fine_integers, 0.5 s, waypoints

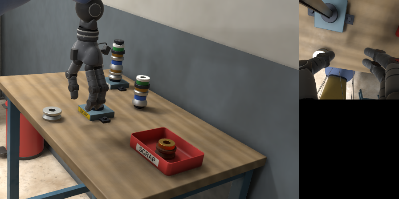R 661 75 98, 1 -1 -100, 28 -96 1, 70, tips 0 -47 177, 15 45 177, -15 45 178. Camera 303 -885 497, 49 80 -35, 87 -47 14
66091,7489,9763,31014,4363,126,6978,0,-4687,17651,1517,4544,17750,-1517,4537,17835

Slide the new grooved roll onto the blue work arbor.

59430,15988,8889,30977,5041,76,7027,0,-4716,17654,1517,4580,17754,-1517,4527,17842
